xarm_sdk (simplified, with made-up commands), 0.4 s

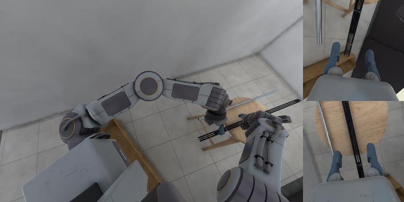R 606 -187 548, 46 -22 -86, -34 -94 6, 62. L 475 -100 544, 2 -55 -83, -29 -80 52, 62. Base. Camera 195 44 1043, 23 28 -93, 78 -63 0
right.set_servo_cartesian([605.6, -187.3, 547.8, 176.2, -30.1, -17.8])
right.set_gripper_position(732)
left.set_servo_cartesian([475.1, -100.2, 544.4, 147.8, -9.9, -13.5])
left.set_gripper_position(732)
base.move(0.0, 0.0, 0.0)

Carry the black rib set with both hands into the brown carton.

right.set_servo_cartesian([605.5, -187.2, 534.9, 176.2, -30.1, -17.8])
left.set_servo_cartesian([475.0, -100.3, 531.6, 147.8, -9.9, -13.5])
base.move(0.0, -0.1, 0.0)
